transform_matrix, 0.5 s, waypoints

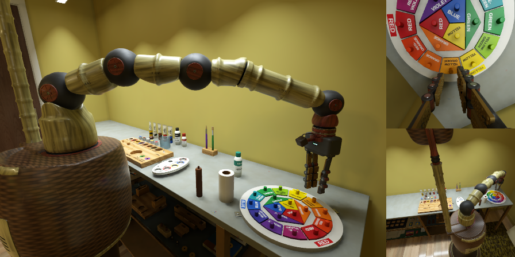R 484 -704 86, -1 0 -100, 63 78 -1, 27. Base. Camera -225 -706 446, 79 57 -25, 58 -81 -3
matrix: -0.780 0.625 -0.006 0.484 0.625 0.780 -0.003 -0.704 0.002 -0.006 -1.000 0.086; gripper: 0.027
base: 0.000 0.000 0.000

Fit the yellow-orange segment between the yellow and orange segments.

matrix: -0.780 0.626 -0.010 0.438 0.626 0.780 0.002 -0.638 0.009 -0.004 -1.000 0.159; gripper: 0.050
